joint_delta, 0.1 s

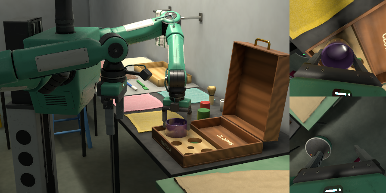R joints 40 107 -25 120 -71 97 -157, 364 -512 314, 0 0 -100, 0 -100 0, 110. L joints 104 30 -124 116 -90 60 -19, 483 114 65, 1 -1 -100, 98 -20 1, 94. Torso joints 597. Base. Camera 620 -1576 732, -15 94 -30, 99 16 -1

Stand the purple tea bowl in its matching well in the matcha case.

L494499497498493497502496 B500500500
